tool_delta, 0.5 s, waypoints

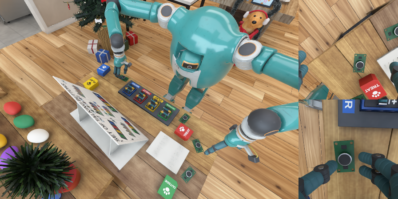R -149 667 665, 0 100 -1, -53 0 -85, 31, tips 0 -25 145, 12 23 147, -12 24 147. L 322 576 174, -1 100 -1, -97 -1 -24, 126, tips 0 73 146, 12 -71 147, -12 -70 147. Base. Camera 711, 3 82 58, 100 -4 0

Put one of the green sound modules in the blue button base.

R497494511500500499501t500500500i500500500m500501500 L500500500500500500495t500497499i500502499m500502499 B500500500
